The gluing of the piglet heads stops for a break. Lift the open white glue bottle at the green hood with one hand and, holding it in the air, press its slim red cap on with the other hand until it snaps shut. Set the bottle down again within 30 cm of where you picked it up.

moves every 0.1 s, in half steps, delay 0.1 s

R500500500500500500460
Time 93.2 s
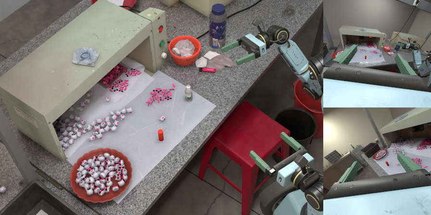C551 R543826571410507458461528588110e638878575 L559793447444507583583504556110e608861395

R494504496502500499460
R484512490504498496460
R463526478510498488464
R442542468515496481500
R431550460519494480500
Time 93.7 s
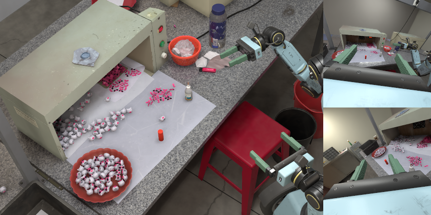C551 R535831567412517457461525589056e634876579 L559793447444507583583504556110e608861395

R427554456521494479500
R424556455520496477500
R423556457522496476500
R423556457522494476500
R425556457522494476500
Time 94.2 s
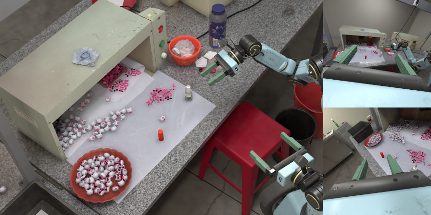C551 R515846555420543458461516590056e616868589 L559793447444507583583504556110e608861395

R425556457522496476500e412466516
R426556458522496478500e407464506
R427558460523494478500e409464496
R427560460520494477500e407468483
R430562463520494477500e411476468
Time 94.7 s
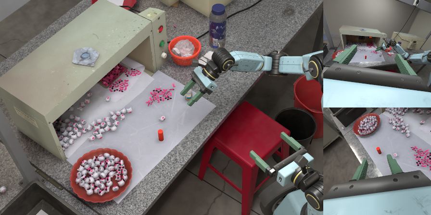C551 R495862544434567465458507591056e592859590 L559793447444507583583504556110e608861395

R434566466520494477500
R442564468519496480500
R454558474516496483500
R468546480510496488500
R479530490
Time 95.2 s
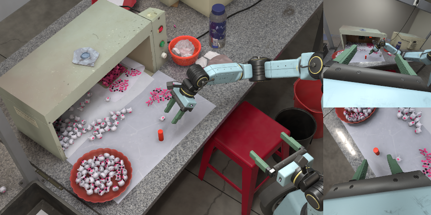C551 R481878536449582474455500589056e575856578 L559793447444507583583504556110e608861395

R489516496
hold
R499500498
hold
R501500497500500500494
R496506497
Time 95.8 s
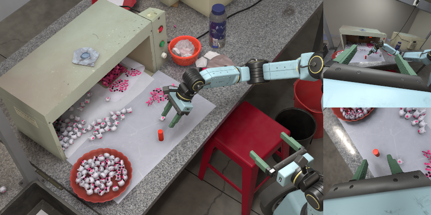C551 R480880536449582474455500589055e574856577 L559793447444507583583504556110e608861395

R490514494500500500494
R482526486500500500494
R475538481
R471540481500500500493
R475536486
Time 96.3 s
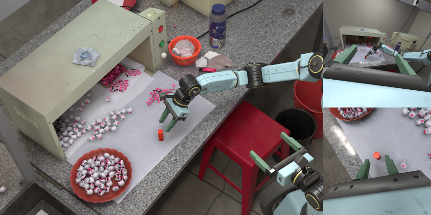C551 R475887532449582474455500589037e571858572 L559793447444507583583504556110e608861395

R482526491500502500494
R488518495
hold
R499502498
R500500500501500502494
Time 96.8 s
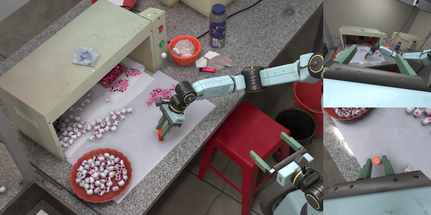C551 R472891530449582474455500589031e570858569 L559793447444507583583504556110e608861395

hold
R500500500500500500494
hold
R500500500500500500494
hold
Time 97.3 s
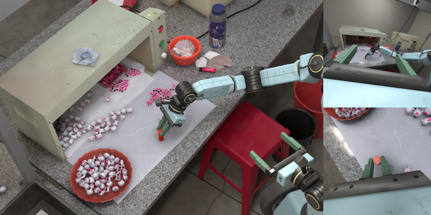C551 R472892530449582474455500589021e570858569 L559793447444507583583504556110e608861395

R500500500500500500494
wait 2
R500492500 L496512506500500500460
R500482500 L490528516500502500460
R502468499500498500500 L483550529499502498460
R504458498500496500500 L474570537499502498468
R510452497500490500500e495490507 L470580544
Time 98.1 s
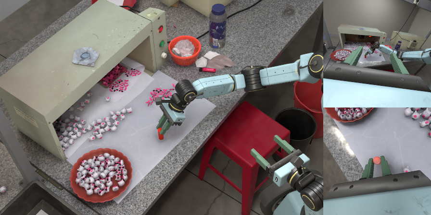C551 R472887530449582474454500589021e569856570 L556800451445508583584504555066e613867399

R518450496500486500500 L469584546499504498500
R527454491499484498500 L470586548e542540544
R532460489499484498500 L470586548501504497500
R540470487500486500500 L470588548
R547480486500486500500 L469588546499502498500
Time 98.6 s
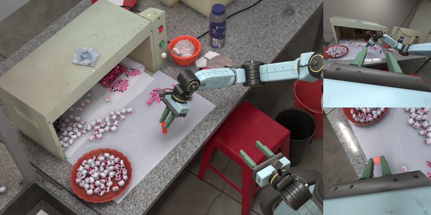C551 R479874528453582468444500583021e570854574 L548823464448508585586502552056e624877410

R550486484500484500500 L469586546499502498500
R552492483500484500500 L469584546499504498500
R554498482499484498500 L469586546e517514534
R552500483499484498500 L471586545499502498500e513510536
R552500483500484500500 L472584547501504497500e509506531
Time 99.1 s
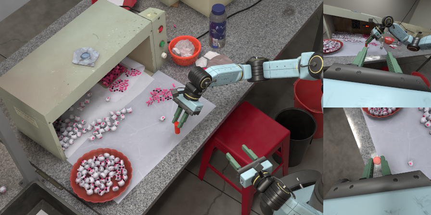C551 R493872524458582461433500574021e576855580 L540846477451509586587502550056e629881418

R552500483500484500500 L469584546e502502530
R552502483500484500500 L467582550499502498500
R552502483500484500500e521508512 L467578556499502498500
R552500483499484498500 L464570562499502498500
R552500483499486498500 L462560568499504498500
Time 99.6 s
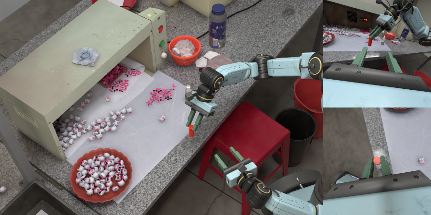C551 R507872519463582455422500563021e582857585 L531868491454510588588500547056e627880427

R545500487500488500500 L465542564e461476526
R537500489500488500500 L469528555e464476518
R525500492 L478514537e472482511
R515502495502496499500 L487506524e481488503
R508500498 L492500511e488494495
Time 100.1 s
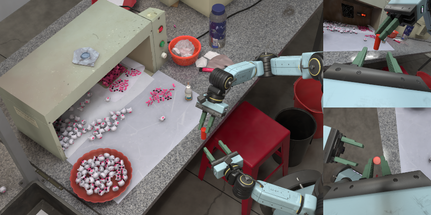C551 R516872516468582452417500556021e586857587 L524877506455510589589500545056e618875432

R502500499500498500500 Le491496491
R500500500 L500500500
hold
L500500500
hold
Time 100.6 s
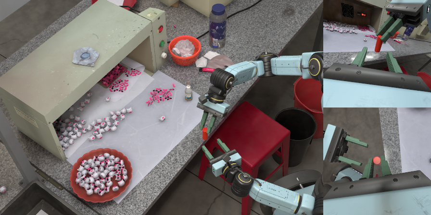C551 R517872516469582452416500555021e586857587 L523877507455511589589500545056e617874431

hold
Le489496474
L498498501e479490452
Le474484443
L500498500e474480448
Le474476452
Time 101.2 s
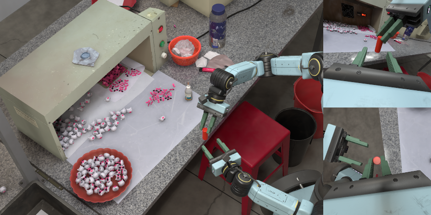C551 R517872516469582452416500555021e586857587 L523877507455511589589500545056e612871420

L500498500e473474460
Le473472464
Le475472468
L498498501500500500494e476474474
L495500509e482482495
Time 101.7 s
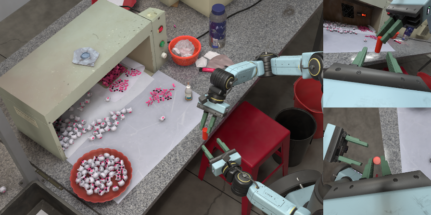C551 R517872516469582452416500555021e586857587 L523877507455511589589500545049e606864411

L493502521500500500494e488492517
L489504537e489496541
L482506549500500500494e489496559
L482506549e488494562
L484506539500500500494e491492554
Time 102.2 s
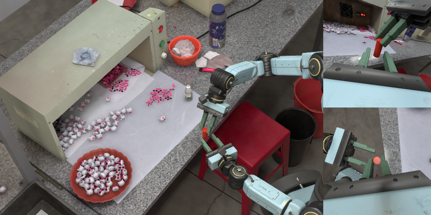C551 R517872516469582452416500555021e586857587 L519878516455511589589500545037e603862422

L488504526e494492537
L493502517e496494524
L495502507e497496513
Le499498503
hold
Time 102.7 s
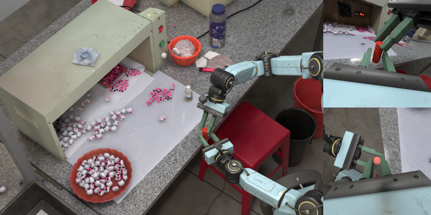C551 R517872516469582452416500555021e586857587 L517879520455511589589500545031e601861428

L500500500500500500494
hold
L500500500500500500494
hold
L500500500500500500494
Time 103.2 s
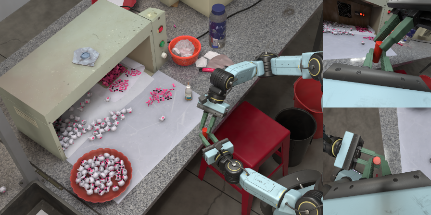C551 R517872516468582452416500555021e586857587 L517879521455511589589500545022e601861428

hold
L500500500500500500494
hold
hold
R500500500500500500515
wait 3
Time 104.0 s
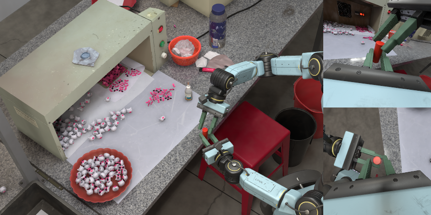C551 R517872516468582452416500555036e586857587 L517879520455511589589500545021e601861428

R502494504500500500529
R507484510
R512470525498502501500
R519456548497506504500
R520460568495512507500e553488543
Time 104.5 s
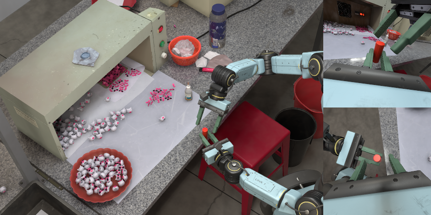C551 R519867520467581452417500556065e589854592 L517879521455511589589500545021e601861428

R513482581489520514500e584512534
R506502589486526518500e603534519
R501514593487528520500
R499520594487528520500
R499522594487528520500
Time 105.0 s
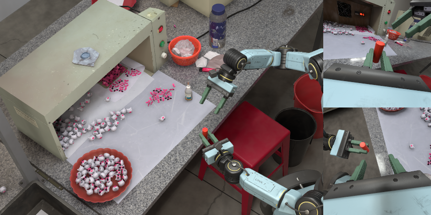C551 R522865543446570453431495572065e614862596 L517879521455511589589500545021e601861428

R500522596487530520500
R502522595487530520500
R502522595486530520500
R500522596486528520500
R495526594487528520500
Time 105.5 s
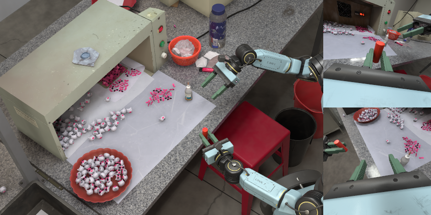C551 R522870569423552463453495588065e634871586 L517879521455511589589500545021e601861428

R485536588486528518500
R475544571488526517500
R465546546490524516500
R467540523492516511500
R475528508496508506500
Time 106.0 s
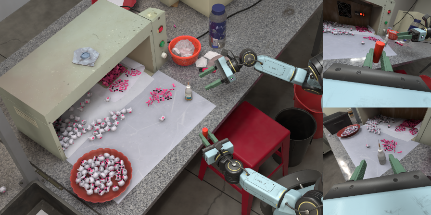C551 R517881587410536477475499597065e635877576 L517879521455511589589500545021e601861428

R485516501499504503500
R492506497
hold
R500500500
hold
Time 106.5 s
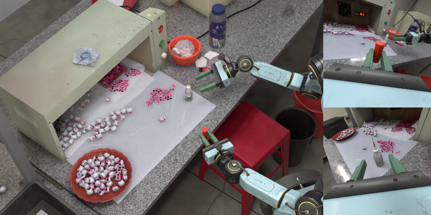C551 R514884588408534479478500598065e633878575 L517879521455511589589500545021e601861428

R497502499
R490508498
R480518496500500500494
R470528493
R462534490500500500494
R457532490
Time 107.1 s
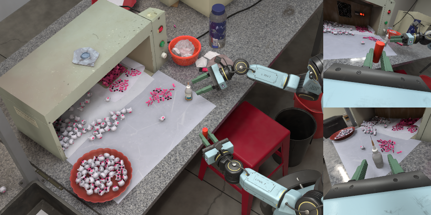C551 R507890586408534479478500597052e628879573 L517879521455511589589500545021e601861428

R460526491500500500496e461506488
R465520493e465504488
R472514494500500500494e474502493
R480506496
R490504498
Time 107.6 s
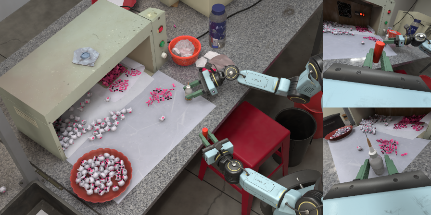C551 R499894584408534479478500597042e620880572 L517879521455511589589500545021e601861428

hold
hold
R500500500500500500494
hold
R500500500500500500494
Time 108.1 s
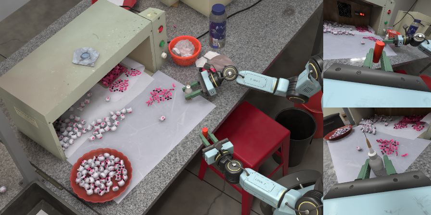C551 R498895584408534479478500597036e619880571 L517879521455511589589500545021e601861428

hold
R500500500500500500494
hold
hold
hold
R500486500500500500494 L500490500
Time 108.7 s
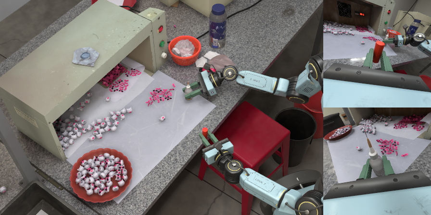C551 R498895584408534479478500597030e619880571 L517879521455511589589500545021e601861428

R501468497 L500478500
R505444488500492500500 L500460500
R513428476500484500500 L500444500
R523432451500474500500 L502434504
R532450429500468500500e512490519 L502434508
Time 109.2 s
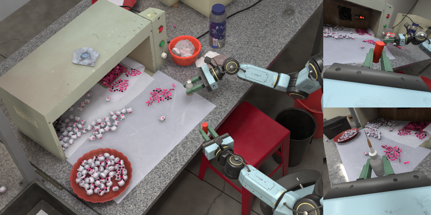C551 R501881578411534469467500594030e620877577 L517867521455511589589500545021e597855421

R538472414500466500500e514498506 L505434515
R542490408500466500500e518500500 L509436522
R545498406500464500500e518500500 L512442534
R545500406500464500500e513500500 L515450544
R545500406500464500500e511502499 L519462553
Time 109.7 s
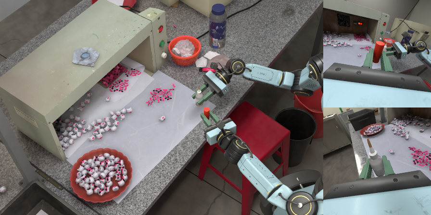C551 R512877554425534443439500579030e625877578 L520852528455510589589500545021e587838418

R543500412500466500500 L520472555
R540500422500470500500 L519484553
R533500437500476500500 L515492544
R521500456499484498500 L511498530
R512500474499490498500 L506498517
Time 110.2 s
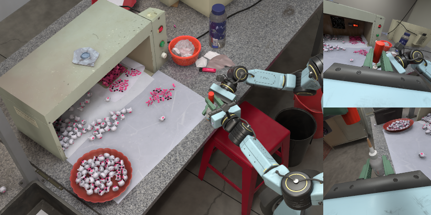C551 R521877535441534427422500562030e626877578 L524848540455510589589500545021e583827426

R505500488500494500500 L504500509
R502500495
hold
R500500500
L500500500
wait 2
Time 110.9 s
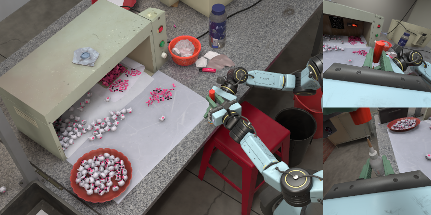C551 R522877534443534425420500560030e625877578 L525848541455511589589500545021e583826427

hold
Le504512498
hold
L501504497
L500506496
L500514496
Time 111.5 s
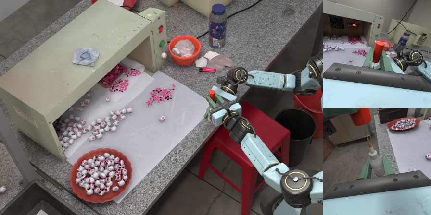C551 R522877534443534425420500560030e625877578 L525848541455511589589500545021e584828427

L501522497
L501530497
L499534498
L499536498
L500534500
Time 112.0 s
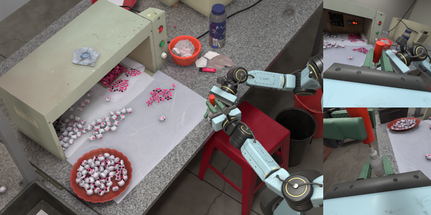C551 R522877534443535425420500560030e625877578 L525856540455510589589500545021e587838427

L500530500
L501526502
L500524500
L500526500
R500496500498500501500 L498530496
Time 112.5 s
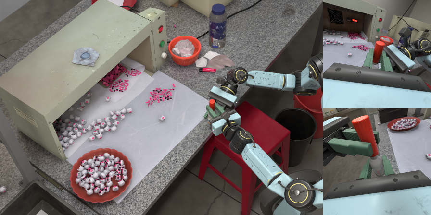C551 R522877533443535425420500560030e625877578 L525863541456510589589500545021e592848431

R500496500496500502500 L499530498497498499500
R500492500496500504500 L498538496
L498546496494500496500
L498546496
L497544495
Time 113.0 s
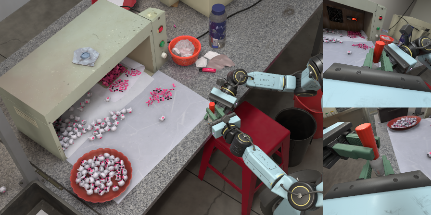C551 R522880534444534425420501560030e626878577 L525866541456509589589500545021e596853433

R497476499
L497536495
hold
hold
L500524496
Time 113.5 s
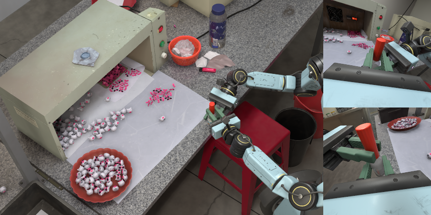C551 R522879533444533424420501560030e626878577 L525867541455509589589500545021e597854434

L500512496
R501488502500500500500 L500502496496500497500
R502494504502500499500 L500492496
L501492497
R500504504504502498500 L499492498
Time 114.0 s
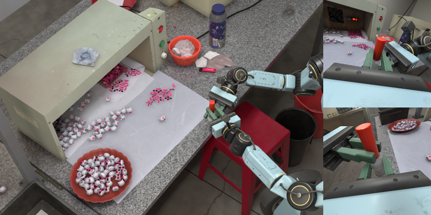C551 R522876533443532424420500560030e625877577 L525864541455510589589501545021e593850431

L499496498499500498500
hold
R503514505
hold
L500500500500500500500
hold
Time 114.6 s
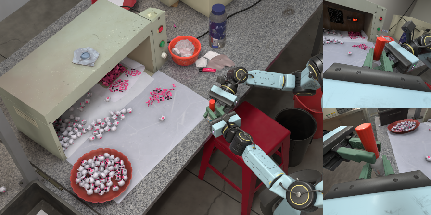C551 R522875533443533425420500560030e625877578 L525863541455509589589500545021e594850431

hold
hold
L499500498499500498525
hold
hold
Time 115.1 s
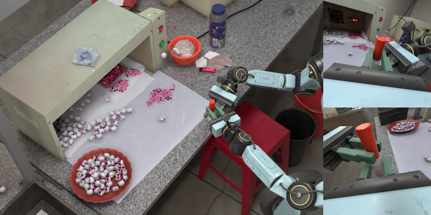C551 R522875534443533425421499561030e625877578 L525864541455509589589500545036e593850431

hold
L502498499500500500510
L508496485
L517494463
R498502505 L529492437497500499500
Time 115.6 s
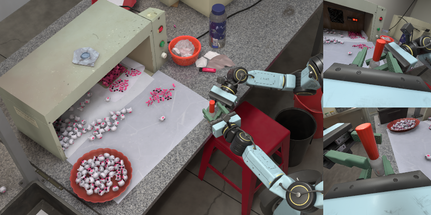C551 R522877534443534425420500561030e625877578 L526863538455510589589500545056e591847425

R494502514 L541490420
R484502530500506500500 L543490419
R476504545500516500500 L539490430
R468508562500526500500 L527492451
R464510576500532500500 L516496470
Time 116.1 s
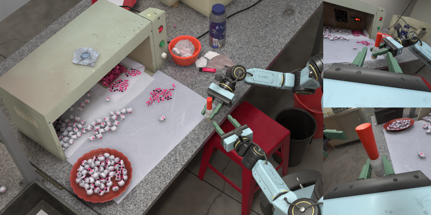C551 R518877541438534430425500566030e625877579 L536861519455511588589500546056e589835402

R460510582500536500500 L507498488
R457508586500538500500 L503498496
R457508588500538500500e490506489
R458508587500538500500e487508486
R460512587500538500500e485508487
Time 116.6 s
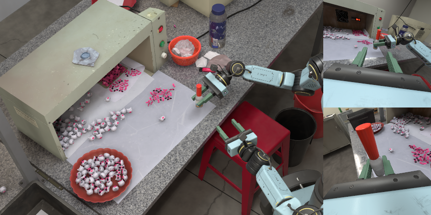C551 R507880564418534454451500587030e624878577 L538861516455511589589500545056e590835400

R463518583500536500500e482506486
R469530569500530500500
R476542554502524499500
R484546535502514499500
R493546517500506500500
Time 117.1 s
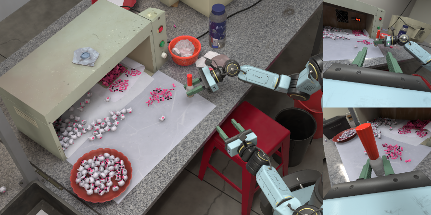C551 R499888583409535478476500597030e620879573 L537861516455511589589500545056e590835400

R498536505
R499522503
R500510500
hold
R500500500
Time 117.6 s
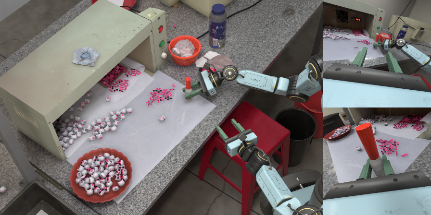C551 R498895584408534479478500597030e619880572 L537861516455511589589500545056e590835400

hold
R500500500500500500520
hold
hold
hold
R501500502500500500515
